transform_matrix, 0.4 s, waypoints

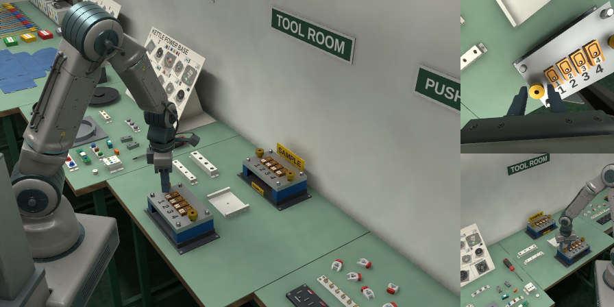R 341 -208 95, 0 1 -100, -96 -27 0, 35. Base. Camera -789 -606 943, 83 15 -53, 18 -98 0
matrix: 0.268 -0.963 -0.003 0.341 -0.963 -0.268 0.010 -0.208 -0.010 0.000 -1.000 0.095; gripper: 0.035
base: 0.000 0.000 0.000

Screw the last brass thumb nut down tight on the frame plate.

matrix: 0.896 -0.445 -0.004 0.341 -0.445 -0.896 0.002 -0.208 -0.004 0.000 -1.000 0.095; gripper: 0.000
